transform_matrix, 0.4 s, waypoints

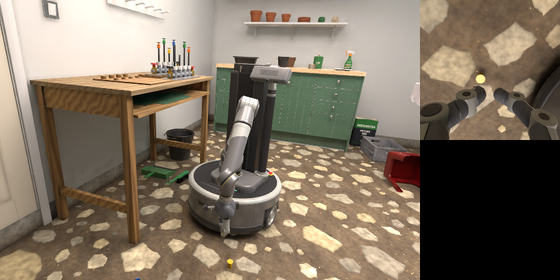R 446 199 213, -3 -3 -100, -71 -71 5, 10, tips 0 -18 176, 30 124 157, 0 15 178, -30 124 158. Base. Camera 1311 700 999, -78 -54 -32, -58 81 5
matrix: 0.707 -0.707 -0.033 0.446 -0.708 -0.706 -0.034 0.199 0.000 0.047 -0.999 0.213; gripper: 0.010; thumb: 0.000 -0.018 0.176; index: 0.030 0.124 0.157; middle: 0.000 0.015 0.178; ring: -0.030 0.124 0.158
base: 0.000 0.000 0.000

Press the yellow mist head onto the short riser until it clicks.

matrix: 0.707 -0.707 -0.033 0.429 -0.708 -0.706 -0.034 0.243 0.000 0.047 -0.999 0.076; gripper: 0.042; thumb: 0.000 -0.034 0.176; middle: 0.000 0.032 0.178; ring: -0.030 0.125 0.157
